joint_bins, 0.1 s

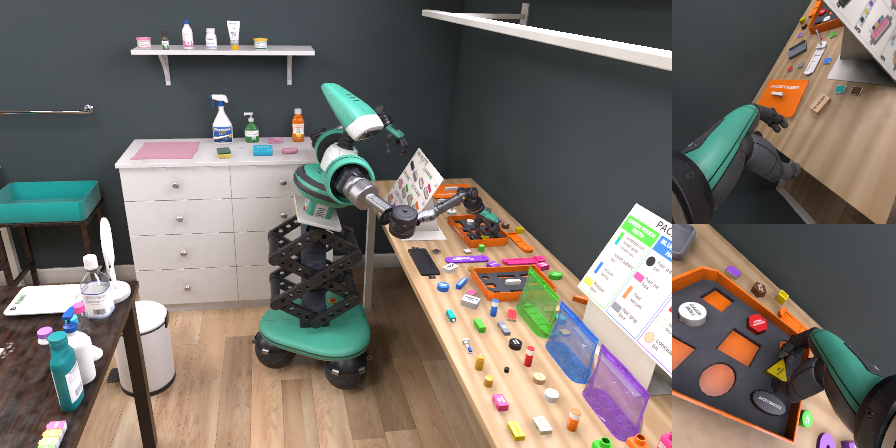R joints 78 60 -59 98 58 -64 33, 641 -285 29, 2 1 -100, 100 6 2, 33, tips 15 24 124, 24 73 126, 6 71 125, -10 42 56, -22 42 51. L joints 144 105 -100 114 106 -83 -22, 423 415 172, 0 0 -100, -82 57 0, 62, tips 15 -11 125, 24 -87 126, 6 -88 125, -10 -40 65, -21 -39 59. Torso joints 129. Base. Camera -225 -2117 953, 13 90 -42, 99 -13 2

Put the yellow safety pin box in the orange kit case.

130 128 129 129 129 125 127 97 128 128 128 128 128 128 128 128 128 128 128 128 128 128 128 124 118 123 123 139 130 109 197 128 128 128 128 128 128 128 128 128 128 128 128 128 128 128 128 128 128 128
